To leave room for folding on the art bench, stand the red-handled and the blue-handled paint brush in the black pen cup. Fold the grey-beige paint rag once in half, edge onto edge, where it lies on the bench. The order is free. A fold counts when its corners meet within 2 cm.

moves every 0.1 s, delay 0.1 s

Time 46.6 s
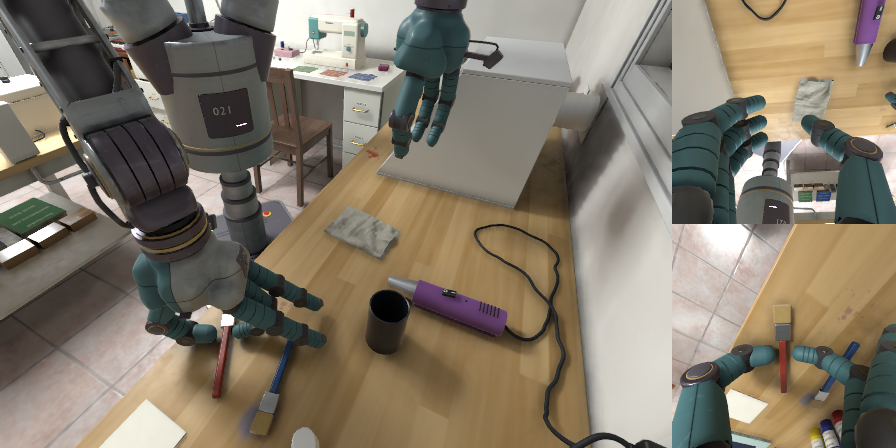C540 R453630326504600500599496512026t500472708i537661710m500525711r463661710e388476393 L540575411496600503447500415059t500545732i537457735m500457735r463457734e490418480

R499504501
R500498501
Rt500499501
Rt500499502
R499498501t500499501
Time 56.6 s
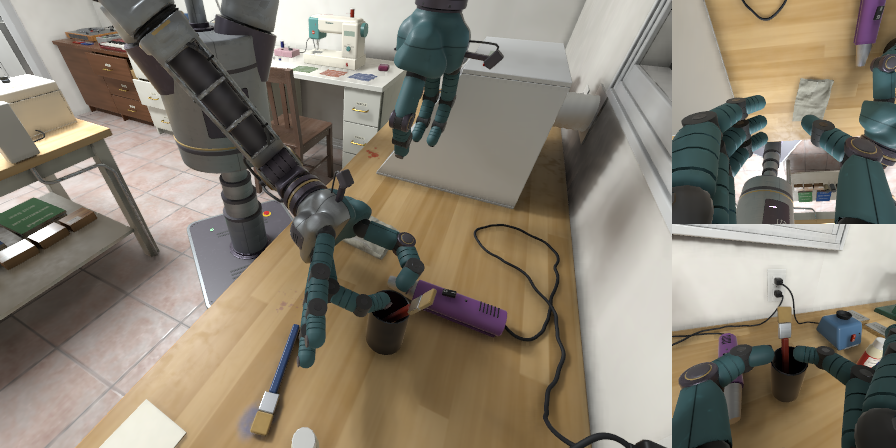C540 R527604328562522425425493435029t500469708i537663708m500527711r463663707e409491399 L541575411496600503447500415059t500545732i537457735m500457735r463457734e490418480

R497496502r500501499
R496495503
R494494506
R491492508
R483490510501501500500
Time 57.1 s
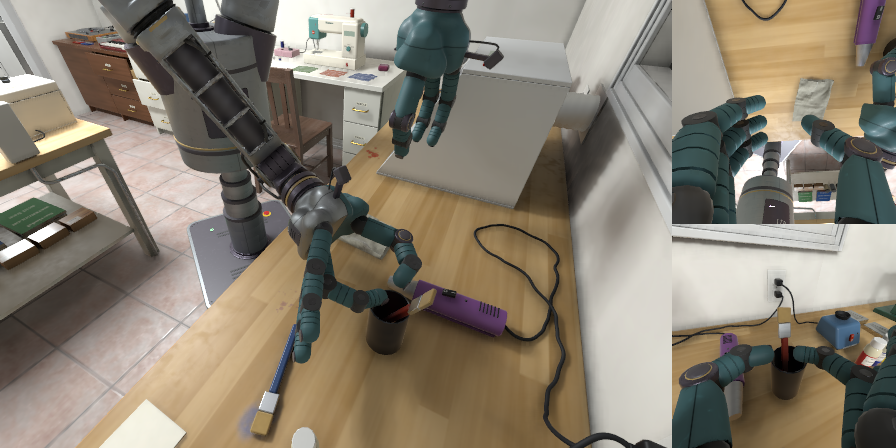C540 R525602331562523425425493435029t500469708i537664706m500527711r463664706e408488399 L541575411496600503447500415059t500545732i537457735m500457735r463457734e490418480

R474487510503501500500e489480497
R468487508507503501500e482471496
R469488502513505502500e480466497
R472492496517507503500
R474493492519507504500
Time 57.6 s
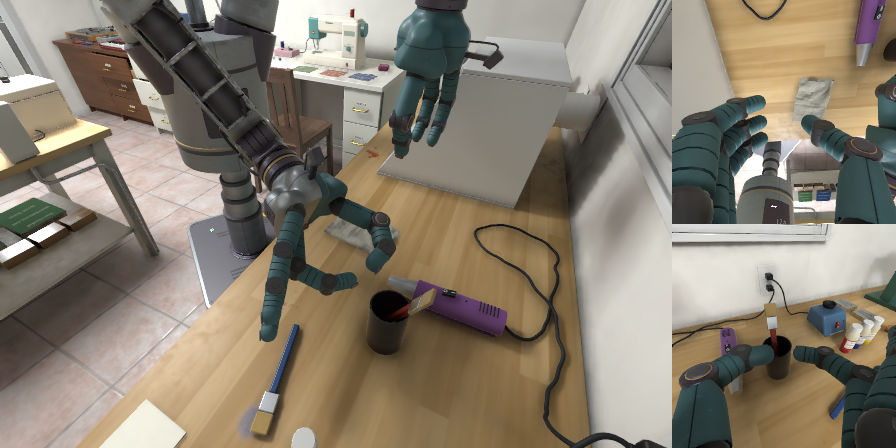C540 R511598333557535426421501439029t500469708i537664706m500527711r463664706e399473397 L541575411496600503448500415059t500545732i537457735m500457735r463457734e490418479

R475496490519508504500
R476497489519509504500
R477500489519509505500
R478500487518509505500
R479501485517510505500
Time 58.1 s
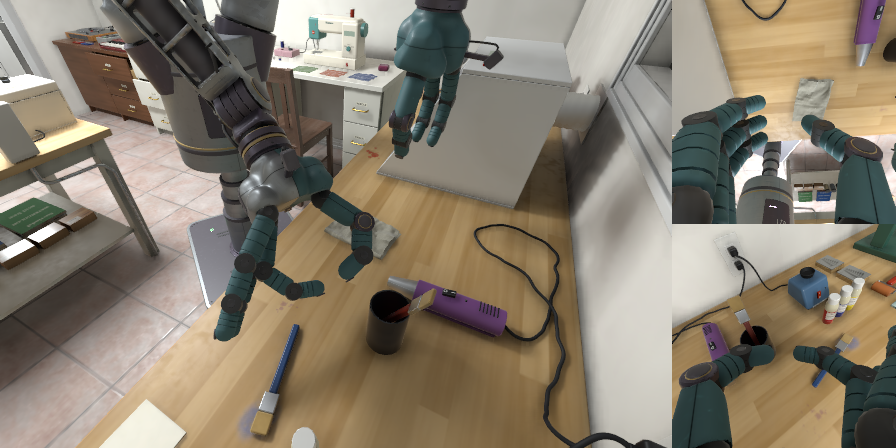C540 R499599328544561434412514454029t500469708i537664706m500527711r463664706e392458400 L541575411496600503447500415059t500545732i537457735m500457735r463457734e490418479

R480503485517511506500e524476521
R483503487515510506500e535478526
R488500490512508505500e536484525
R490501493509507504500e535491522
R490501493507507504500e531497518
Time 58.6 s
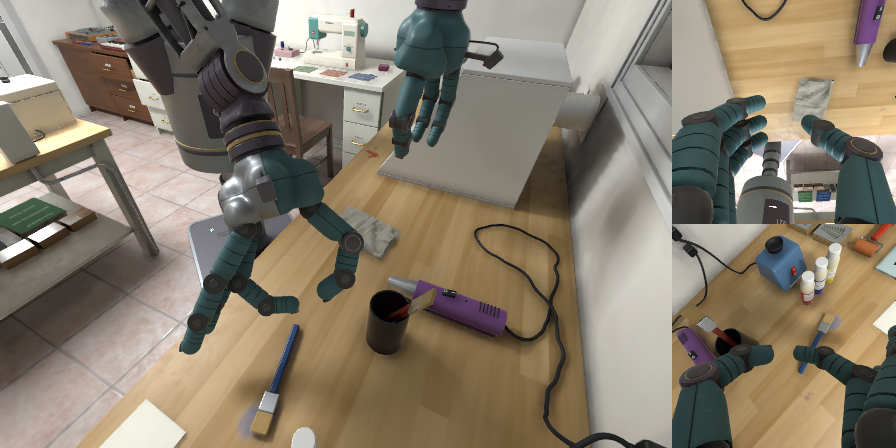C540 R491602322531578445406518472029t500470708i537664706m500527711r463664706e402448409 L541575411496600502447500415059t500545732i537457735m500457735r463457734e490418480

R491502493506506504500e522503510
R491503492506507504500e508511499
R490505493507507504500e491519485
R489506493508507504500e483524479
R487506490510508505500
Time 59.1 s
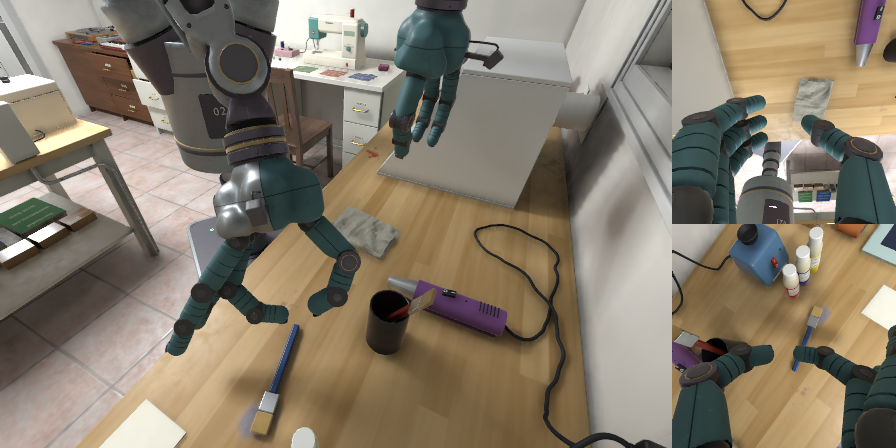C540 R487604318520585452402514485029t500470708i537664706m500527711r463664706e403452407 L541575411496600502448500415059t500545732i537457735m500457735r463457734e490418480

R487509488512510505500
R486513486513513506500
R487516485513513506500
R489517486512513507500
R490516487511512507500
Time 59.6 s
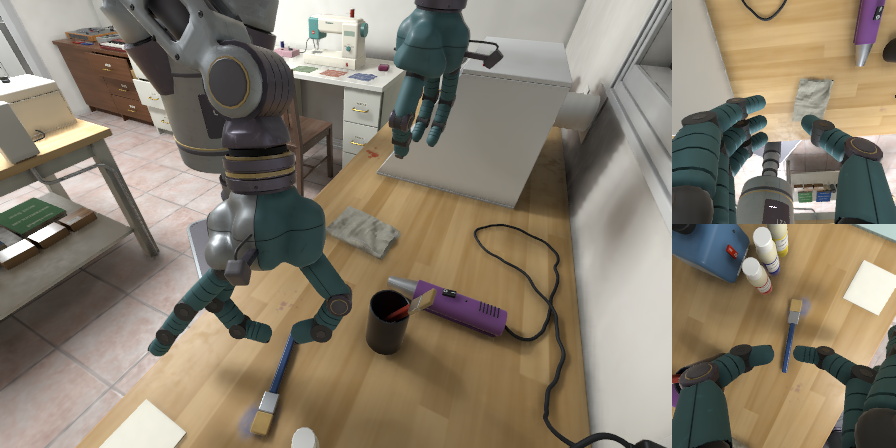C540 R480612311501595470400504508029t500470708i537664706m500527711r463664706e402473399 L541575411496600502447500415059t500545732i537457735m500457735r463457734e490418480

R493516490509511506500
R493518491506509505500
R494521493504507504500
R495521495501504503500
R496520497
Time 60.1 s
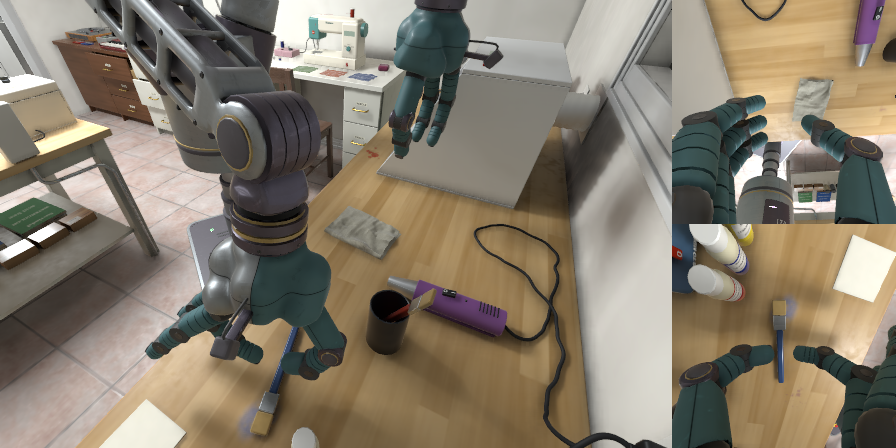C540 R477620308490598485403494523029t500470708i537664706m500527711r463664706e412497400 L541575411496600502447500415059t500545732i537457735m500457735r463457734e490417480

R497512499
hold
hold
hold
hold
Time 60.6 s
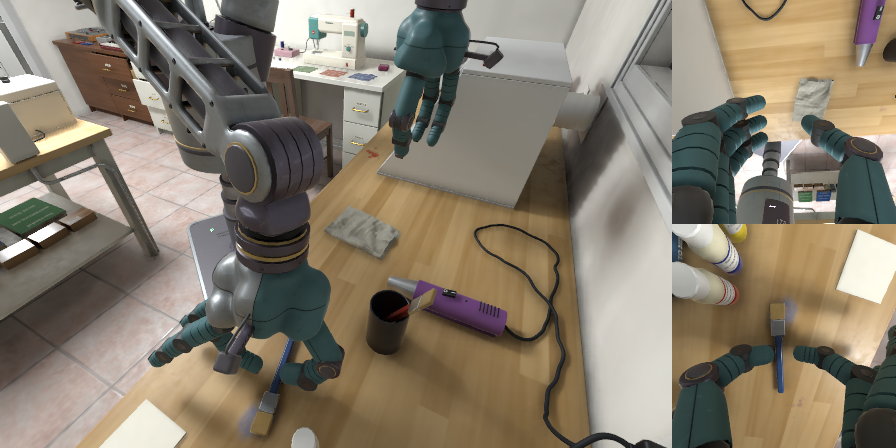C540 R477625307489598483403493523029t500470708i537664706m500527711r463664706e414504401 L541575411496600502447500415059t500545732i537457735m500457735r463457734e490418480

hold
hold
R498498503
hold
hold
hold
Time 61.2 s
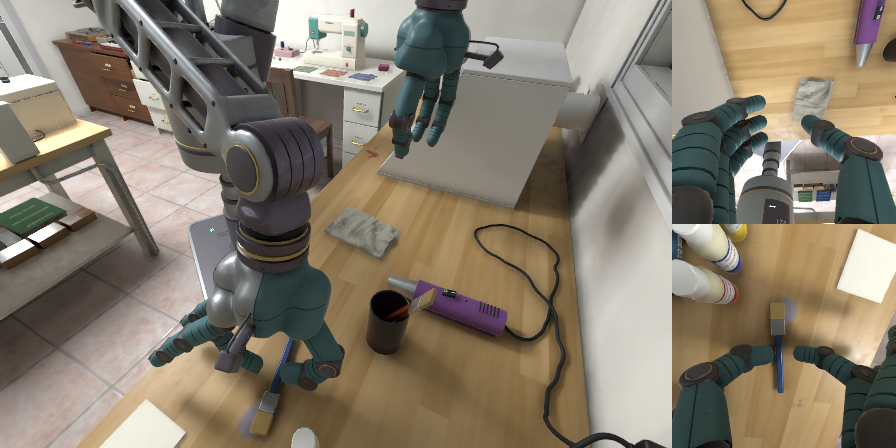C540 R477625307489598483403493523029t500470708i537664706m500527711r463664706e414503401 L541575411496600503447500415059t500545732i537457735m500457735r463457734e490418480

R500499501499500500500t500503500m500497500
R502502500498499499500t500501499m500499499
R502506500t500503498i500495505m500496498r500495505
R500507500t500504500i500500501m500497500r500499500
R500506502t500501500i500498502m500498500r500498501
R499504502t500502499i500495504m500497499r500494505
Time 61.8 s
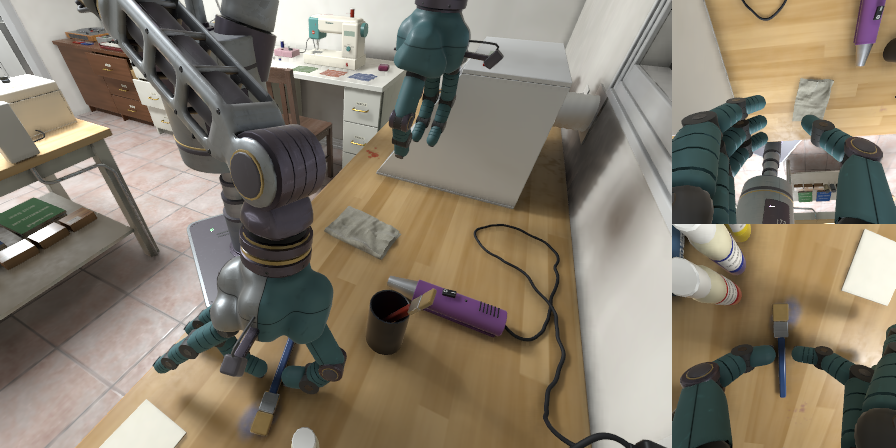C540 R478628306490598482403494522022t500473708i537663708m500523710r463661709e415507402 L541575411496600502447500415059t500545732i537457735m500457735r463457734e490418480

Rt500499500i500502498m500500501r500503498
Rt500501499i500504497m500498499r500501500
R498498502t500501501i500508493m500500501r500504496
Rt500501500i500505496m500498499r500501499
Rt500502500i500497502m500497499r500496503
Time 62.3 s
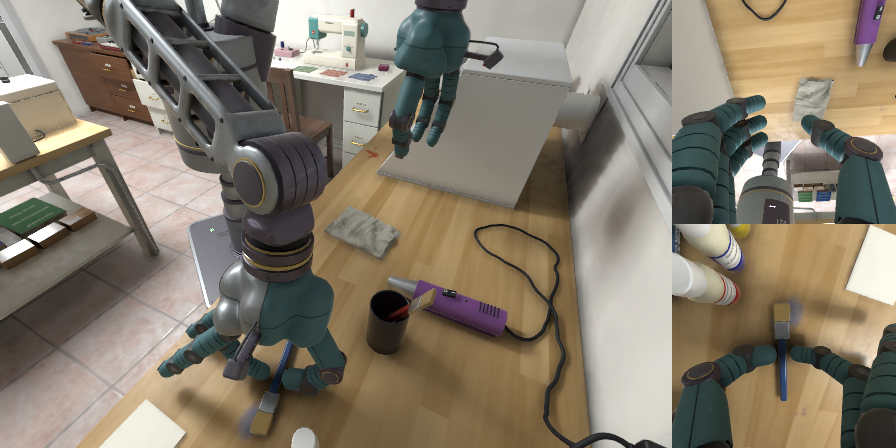C540 R478629306490598481403494522020t500474707i537662708m500522710r463661709e415507402 L541575411496600503447500415059t500545732i537457735m500457735r463457734e490418480

Rt500504500i500501499m500496500r500504496
Rt500505500m500496501
Rm500497501
Rt500504501m500496501
Rt500504500m500495500
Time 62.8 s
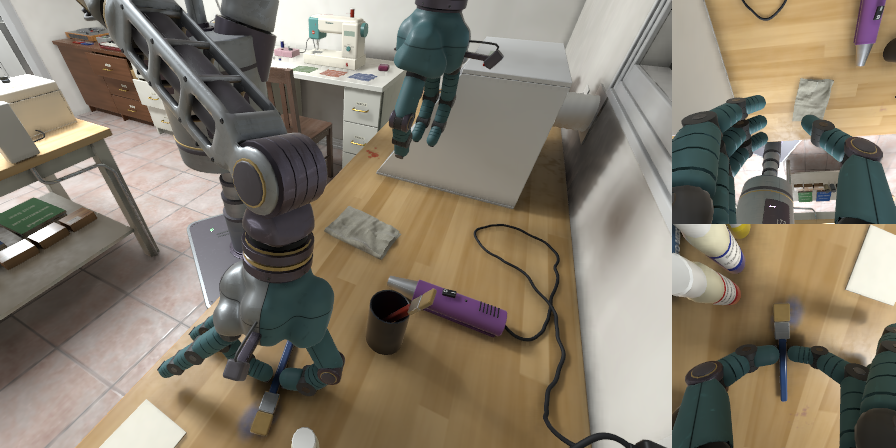C540 R478629306490598481403494522010t500478708i537662709m500517710r463658712e415507402 L541575411496600503447500415059t500545732i537457735m500457735r463457734e490418480

Rt500504500m500495500
Rt500504500m500495500
Rt500500499i500501498m500498499r500505496
Rt500502498i500497503m500496497r500500499
Ri500492506r500495504
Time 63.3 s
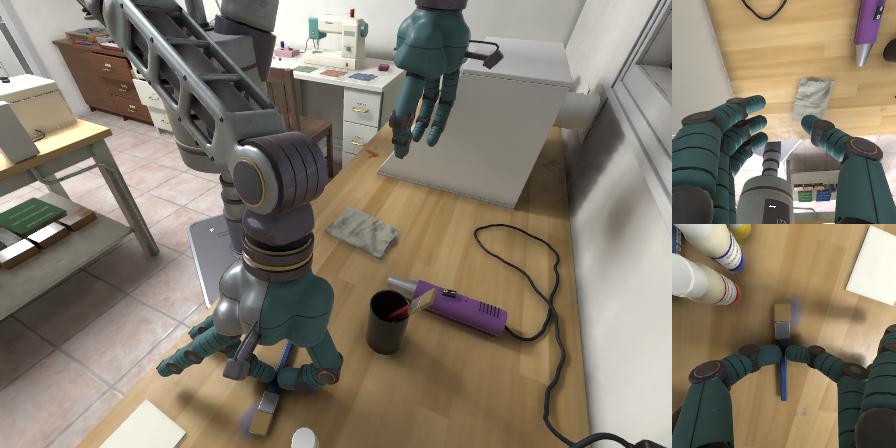C540 R478629306490598481403494522005t500481708i537660710m500514711r463661710e415507402 L541575411496600503447500415059t500545732i537457735m500457735r463457734e490418480

Rt500504498i500492507m500495497r500490508
Ri500491507r500490508
Ri500490507r500490508
Rr500490507
Ri500494504
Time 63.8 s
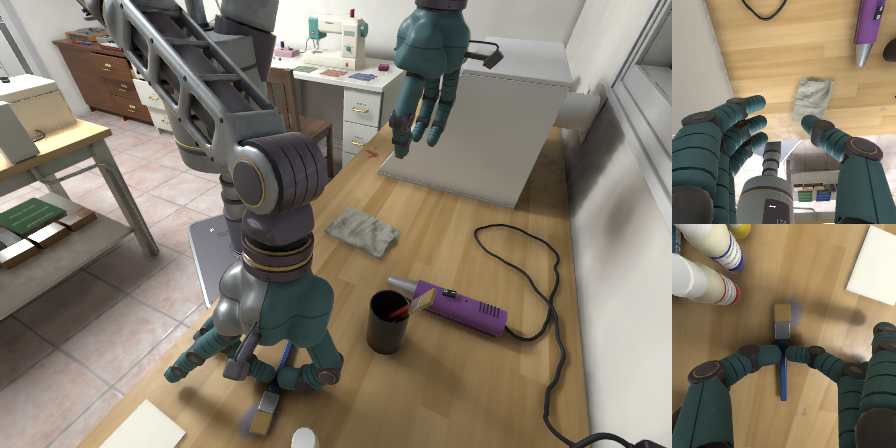C540 R478629306490598481403494522005t500481708i537647721m500514711r463649719e415507402 L541575411496600503447500415059t500545732i537457735m500457735r463457734e490418480

Ri500493504r500497502
R499496502i500492505m500494497r500495503
R499493502i500493504r500493504
R499484502498499499500i500492504r500492505
R499475503i500494503r500492505
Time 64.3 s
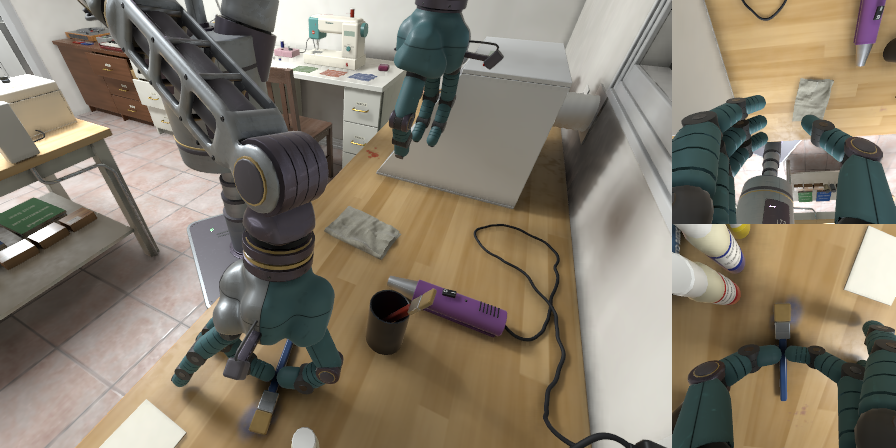C540 R478629306489598481403494522005t500481708i537638726m500514711r463643723e415507402 L541575411496600503447500415059t500545732i537457735m500457735r463457734e490418480

R499468502496497497500i500494503r500492504
R500471504494495496500i500493503e483454493
R499475504492494495500e481452495
R501476505491493494500i500495502r500494502e482454499
R501473504489491493500i500497501r500494503e482452502
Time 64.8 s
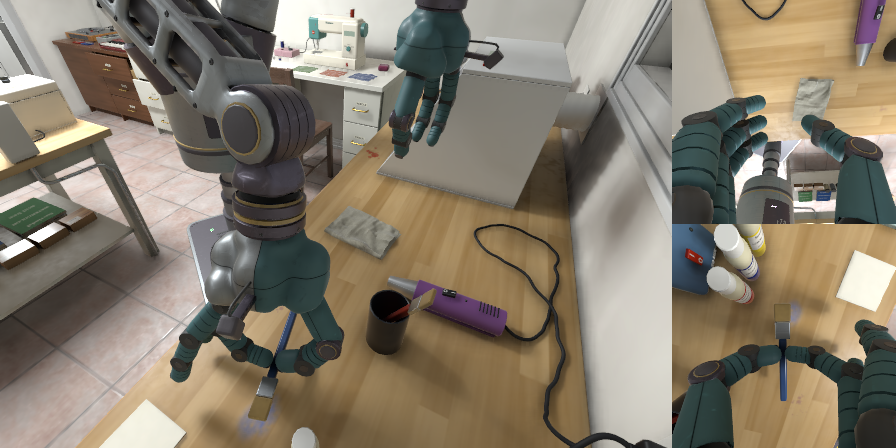C540 R479616307497595470401501515005t500481708i537627731m500514710r463632729e405477399 L541575411496600503448500415059t500545732i537457735m500457735r463457734e490418480

R503471506488490492500r500493503e487451507
R504470507487490493500
R505472507487490494500
R506476507488492495500
R505479506489493495500
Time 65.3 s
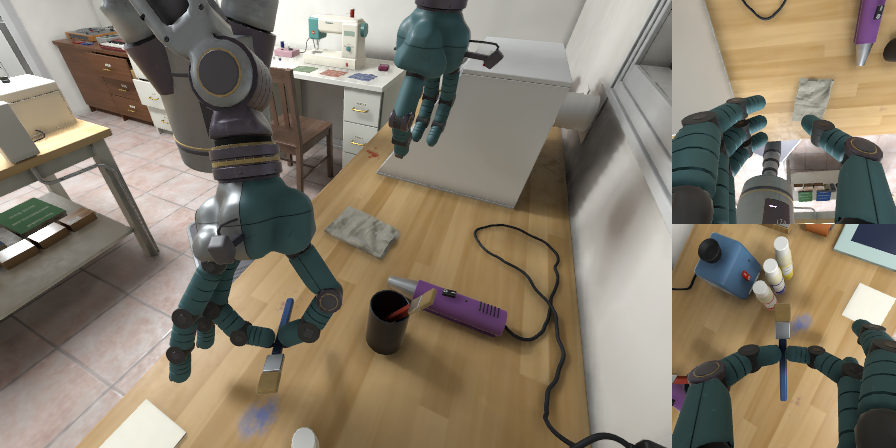C540 R482603309516585450401515495005t500481708i537624732m500514710r463624732e404452407 L540574411496600503447500415059t500545732i537457735m500457735r463457734e490418479

R505482506490495496500e522482522
R503485505491496498500e513491513
R503488505493497498500e501497503
R501491505494496498500
R503489505492496498500
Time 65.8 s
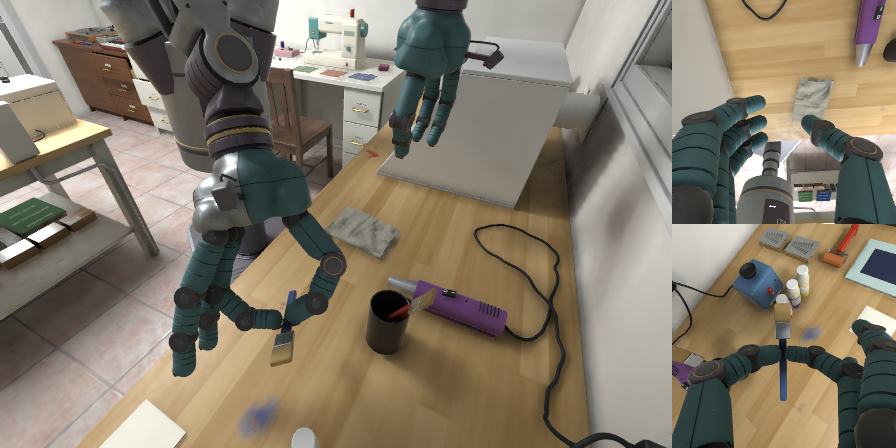C540 R485595311526576440403519483005t500481708i537624732m500514710r463624732e407444413 L541575411496600503447500415059t500545732i537457735m500457735r463457734e490418479

R507484506489494496500e471508479
R512480508486492495500e468512477
R514478508484491494500
R517479509483491493500
R519481509482492493500
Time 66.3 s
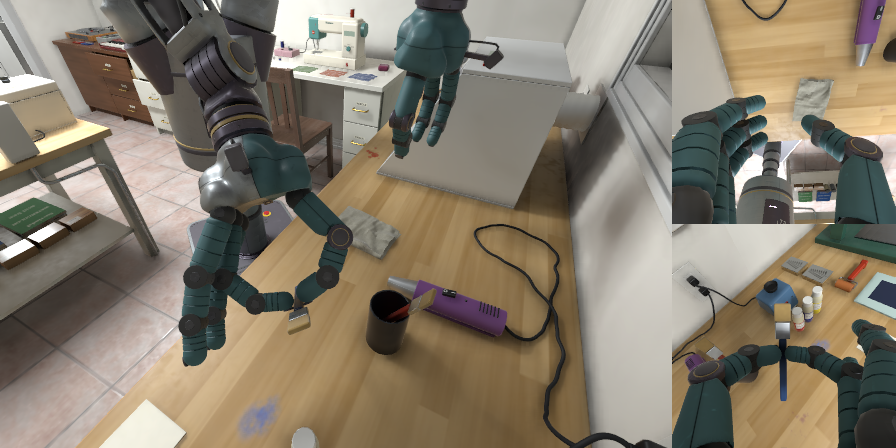C540 R491587314537559429407519468005t500481708i537624732m500514710r463624732e394447405 L541575411496600503448500415059t500545732i537457735m500457735r463457734e490418480

R520483510482492494500
R521486510482493494500
R522487509481493494500
R523491510481494494500
R524492509481494494500
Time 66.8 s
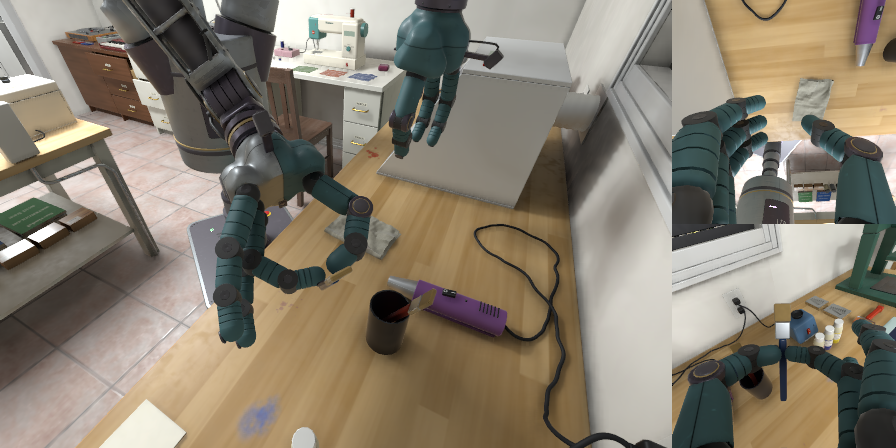C540 R502579318551532420414514451005t500481708i537624732m500514710r463624732e397459401 L541575411496600503447500415059t500545732i537457735m500457735r463457734e490418480

R525495509481495494500
R525497508481496495500
R525501508483497496500
R525502506487497496500
R521504505492498497500
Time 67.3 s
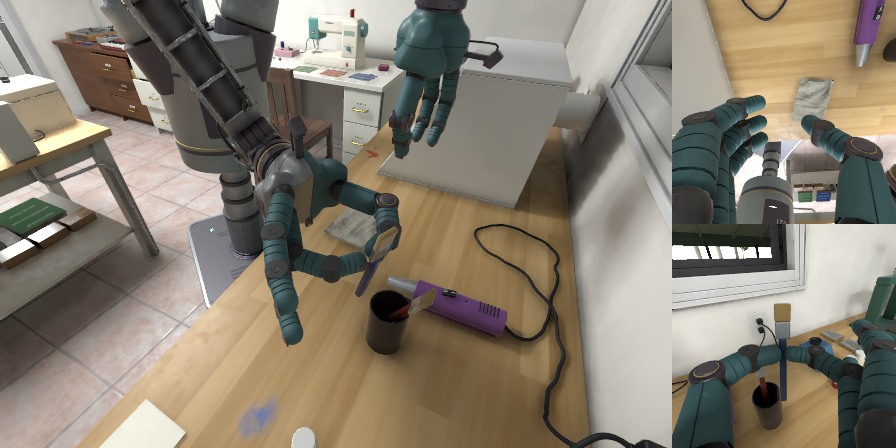C540 R514576322558507419419505442005t500481708i537624732m500514710r463624732e407474401 L541575411496600502447500415059t500545732i537457735m500457735r463457734e490418480

R517503504
R509502503
R503499501
hold
hold
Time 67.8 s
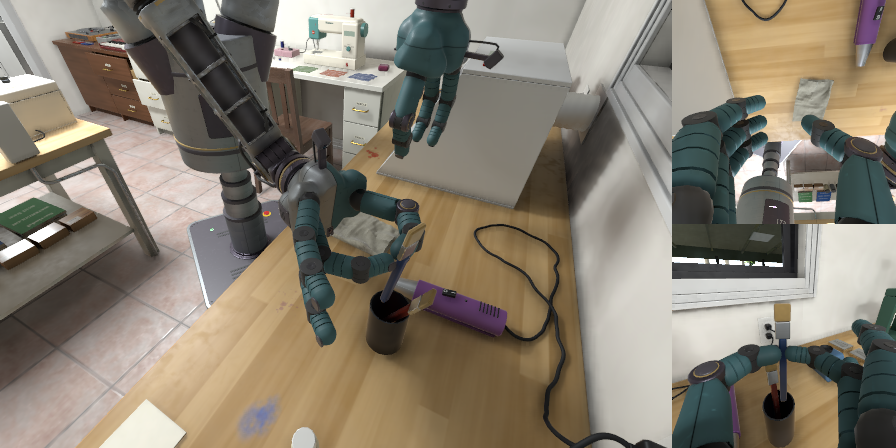C540 R522578323559499420420502441005t500481708i537624732m500514710r463624732e413482402 L541575411496600502447500415059t500545732i537457735m500457735r463457734e490418480

hold
hold
R499499499
hold
hold
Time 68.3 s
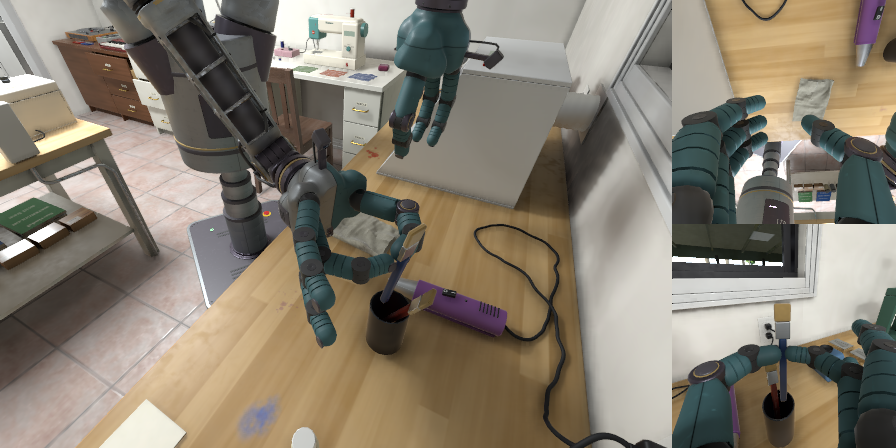C540 R522578323560500420420502440005t500481708i537624732m500514710r463624732e413482402 L541575411496600503447500415059t500545732i537457735m500457735r463457734e490418480

hold
R498506500
R498515500
R497527500500501500500e508528501
R498533501e510532503
R497535503
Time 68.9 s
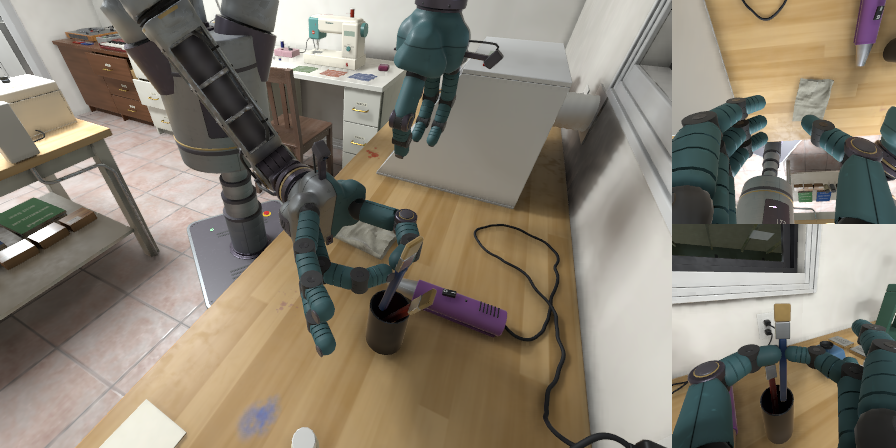C540 R522586322559500419419502441005t500481708i537624732m500514710r463624732e415490402 L541575411496600502448500415059t500545732i537457735m500457735r463457734e490418480

R497533503
R496527503
R497521503
R497514503
R497508501
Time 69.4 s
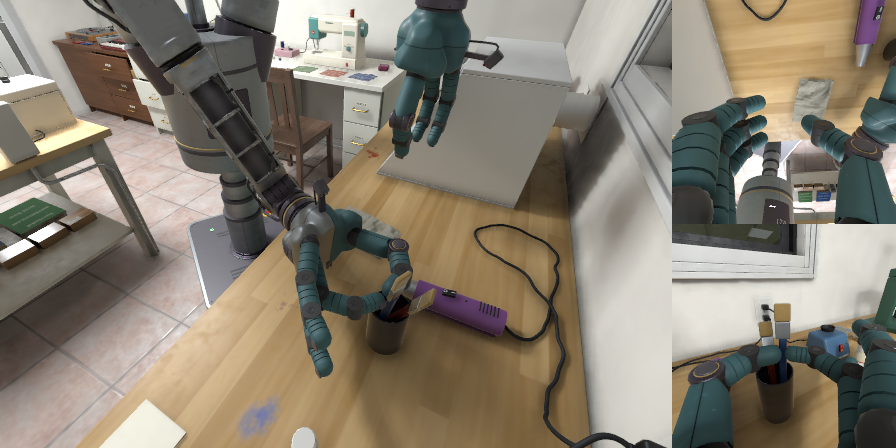C540 R521601323559499419419502441005t500481708i537624732m500514710r463624732e417503403 L541575411496600502447500415059t500545732i537457735m500457735r463457734e490418480

R498503501
hold
hold
hold
hold
